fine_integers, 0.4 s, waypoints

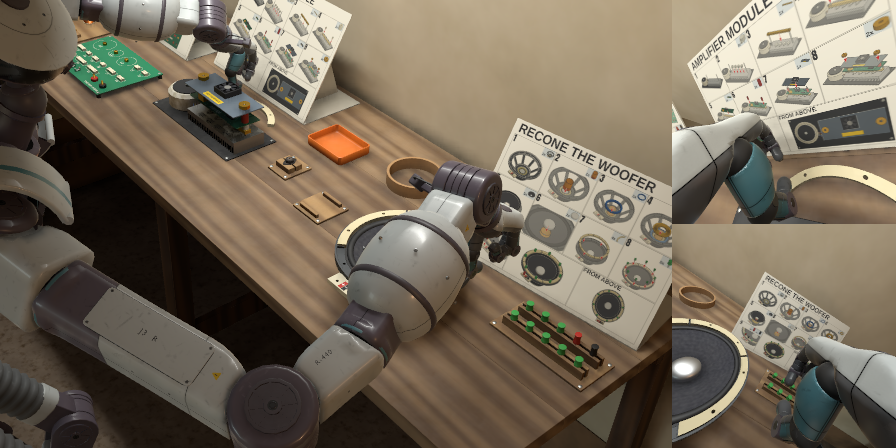R 845 -260 204, 0 1 -100, 92 39 0, 13, tips 24 34 134, 26 81 135, 9 54 93. L 644 765 50, -1 0 -100, -64 -77 0, 16, tips 24 -33 133, 26 -84 135, 8 -54 93. Base. Camera 215 -1285 1172, 26 75 -60, 95 -30 3
84452,-26018,20398,-17239,-26154,-117,1299,2422,3438,13351,2571,8146,13548,885,5409,9258,64376,76513,4956,29537,-10636,-99,1551,2412,-3312,13314,2583,-8360,13548,828,-5445,9262,0,0,0

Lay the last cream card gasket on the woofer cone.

86670,-31918,20950,-20944,-23355,32,1302,2439,3522,13365,2623,8126,13540,885,5464,9214,64328,76472,2283,29566,-10662,-46,1647,2405,-3307,13305,2522,-8336,13508,823,-5449,9318,7,-13,3
